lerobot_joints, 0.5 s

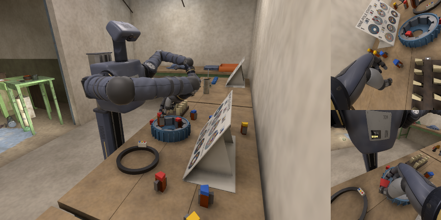R joints 99 30 -100 99 144 -91 -58, 344 -90 175, -39 -31 -87, -67 74 3, 10, tips 15 29 124, 15 64 125, 6 45 63, -10 43 56, -22 42 51. L joints 49 111 -50 131 119 -48 -31, 352 346 168, 1 0 -100, -69 72 -1, 18, tips 15 -24 124, 15 -70 125, 7 -43 74, -10 -40 66, -21 -39 59. Torso joints 623. Base. Camera 741 -792 505, -44 82 -36, 89 46 -4
{"right_j1.pos": 99.2, "right_j2.pos": 30.3, "right_j3.pos": -100.2, "right_j4.pos": 98.8, "right_j5.pos": 144.2, "right_j6.pos": -90.9, "right_j7.pos": -57.7, "right_grip.pos": 11, "right_thumb_x.pos": 15.5, "right_thumb_y.pos": 29.0, "right_thumb_z.pos": 124.2, "right_index_x.pos": 15.0, "right_index_y.pos": 64.1, "right_index_z.pos": 125.3, "right_middle_x.pos": 6.5, "right_middle_y.pos": 44.8, "right_middle_z.pos": 63.0, "right_ring_x.pos": -10.5, "right_ring_y.pos": 43.2, "right_ring_z.pos": 55.6, "right_little_x.pos": -21.9, "right_little_y.pos": 42.1, "right_little_z.pos": 50.7, "left_j1.pos": 48.8, "left_j2.pos": 111.3, "left_j3.pos": -49.6, "left_j4.pos": 130.6, "left_j5.pos": 119.5, "left_j6.pos": -48.1, "left_j7.pos": -30.8, "left_grip.pos": 19, "left_thumb_x.pos": 14.8, "left_thumb_y.pos": -23.9, "left_thumb_z.pos": 124.2, "left_index_x.pos": 15.0, "left_index_y.pos": -70.3, "left_index_z.pos": 125.1, "left_middle_x.pos": 6.7, "left_middle_y.pos": -43.2, "left_middle_z.pos": 74.1, "left_ring_x.pos": -10.0, "left_ring_y.pos": -40.0, "left_ring_z.pos": 65.9, "left_little_x.pos": -21.2, "left_little_y.pos": -39.5, "left_little_z.pos": 59.2, "t1.pos": 623.0, "forward.pos": 0.0, "left.pos": 0.0, "turn_left.pos": 0.0}

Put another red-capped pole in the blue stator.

{"right_j1.pos": 97.7, "right_j2.pos": 0.3, "right_j3.pos": -96.7, "right_j4.pos": 92.2, "right_j5.pos": 141.4, "right_j6.pos": -102.4, "right_j7.pos": -69.9, "right_grip.pos": 0, "right_thumb_x.pos": 17.9, "right_thumb_y.pos": 49.4, "right_thumb_z.pos": 117.6, "right_index_x.pos": 19.0, "right_index_y.pos": 44.2, "right_index_z.pos": 118.4, "right_middle_x.pos": 6.5, "right_middle_y.pos": 44.9, "right_middle_z.pos": 63.0, "right_ring_x.pos": -10.2, "right_ring_y.pos": 42.7, "right_ring_z.pos": 55.8, "right_little_x.pos": -21.5, "right_little_y.pos": 42.0, "right_little_z.pos": 50.7, "left_j1.pos": 48.9, "left_j2.pos": 111.4, "left_j3.pos": -49.5, "left_j4.pos": 130.6, "left_j5.pos": 119.7, "left_j6.pos": -48.2, "left_j7.pos": -30.8, "left_grip.pos": 19, "left_thumb_x.pos": 14.7, "left_thumb_y.pos": -24.0, "left_thumb_z.pos": 124.2, "left_index_x.pos": 15.0, "left_index_y.pos": -70.0, "left_index_z.pos": 125.1, "left_middle_x.pos": 6.6, "left_middle_y.pos": -43.3, "left_middle_z.pos": 74.4, "left_ring_x.pos": -10.1, "left_ring_y.pos": -40.1, "left_ring_z.pos": 65.3, "left_little_x.pos": -21.6, "left_little_y.pos": -39.6, "left_little_z.pos": 58.3, "t1.pos": 621.8, "forward.pos": 0.0, "left.pos": 0.0, "turn_left.pos": 0.0}
